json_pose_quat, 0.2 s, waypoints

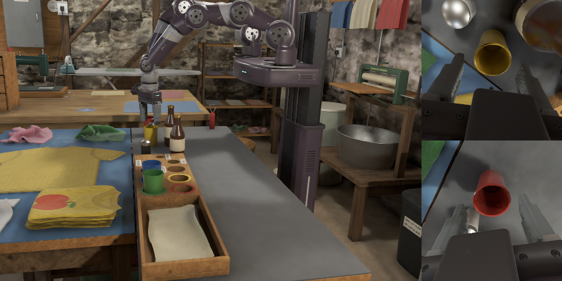R 511 -189 108, -1 0 -100, -70 -71 1, 72. L 517 -20 110, -1 0 -100, -56 83 1, 75. Base. Camera 622 1563 486, -21 -94 -28, -98 21 3
{"right": {"position": [0.511, -0.189, 0.108], "rotation": [0.002, 0.924, -0.381, -0.003], "gripper": 0.072}, "left": {"position": [0.517, -0.020, 0.110], "rotation": [0.004, 0.293, -0.956, -0.004], "gripper": 0.075}, "base": [0.000, 0.000, 0.000]}

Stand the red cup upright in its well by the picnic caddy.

{"right": {"position": [0.511, -0.189, 0.102], "rotation": [0.001, 0.925, -0.381, -0.001]}, "left": {"position": [0.517, -0.020, 0.103], "rotation": [0.003, 0.293, -0.956, -0.002]}}
